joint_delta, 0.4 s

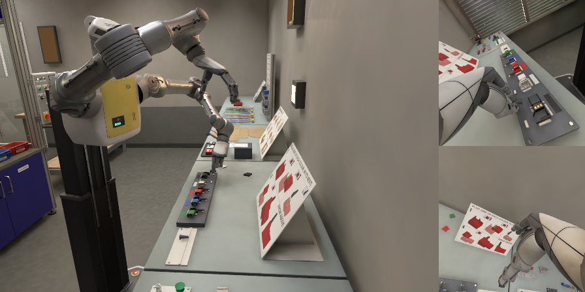R joints 100 47 -59 107 -104 99 -101, 541 -23 1334, 0 0 -100, 100 0 0, 104, tips 9 -10 133, 25 112 135, 7 113 135, -11 113 131. L joints 27 84 -59 124 107 -39 -47, 392 317 918, -18 -10 -98, -26 96 -5, 0, tips 16 -38 135, 18 -60 136, 7 -49 69, -11 -47 61. Torso joints 852. Base. Camera 878 -979 1475, -31 90 -30, 95 32 -3

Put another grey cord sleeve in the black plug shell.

R500500500499500500499500 L459544523493570494414499t502491497i501508497m500500499r500500501 B500500500
